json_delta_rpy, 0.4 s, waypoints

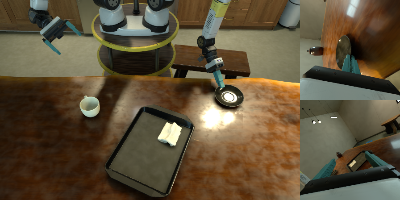R 536 -261 318, 71 70 -7, 63 -68 -38, 110. L 499 490 28, 75 32 -58, -54 -21 -82, 4. Camera 1364 93 874, -67 1 -75, -1 100 1

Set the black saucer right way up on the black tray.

{"right": {"position": {"x": -0.1, "y": 0.1, "z": 0.0}, "rotation": {"roll": 0.0, "pitch": -0.1, "yaw": 0.0}}, "left": {"position": {"x": 0.0, "y": 0.4, "z": 4.8}, "rotation": {"roll": 0.1, "pitch": -0.2, "yaw": 0.0}, "grip": 0.00}}
